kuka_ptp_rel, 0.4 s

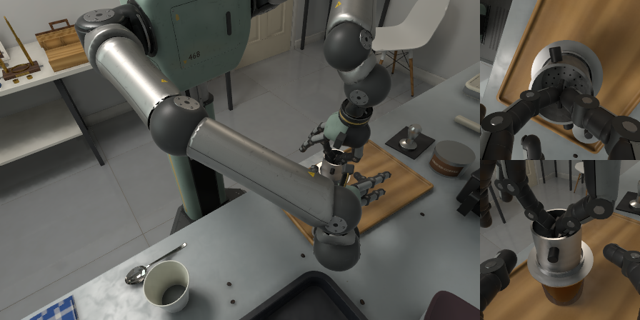R joints 86 8 -112 41 -60 89 101, 562 30 146, -56 79 -26, 82 58 0, 78, tips 0 -49 145, 23 102 129, 0 47 146, -23 102 129. L joints 122 2 -130 85 -66 43 -1, 530 70 153, -18 14 -97, 96 25 -14, 0, tips 0 9 144, 23 -77 145, 0 -7 146, -23 -78 145. Torso joints 793. Base. Camera 793 -413 661, -57 42 -71, 63 77 -5

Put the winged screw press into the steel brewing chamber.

R: GRIP(78.4)
L: PTP_REL {A1 0.17, A2 0.09, A3 0.06, A4 0.11, A5 -0.10, A6 0.09, A7 -0.05}
L: GRIP(2.8)
L: SET_thumb({thumb_x 0.0, thumb_y 7.3, thumb_z 2.0})
L: SET_index({index_x 0.0, index_y -1.0, index_z -0.5})
L: SET_middle({middle_x 0.0, middle_y -12.4, middle_z 5.0})
L: SET_ring({ring_x 0.0, ring_y -0.9, ring_z -0.5})
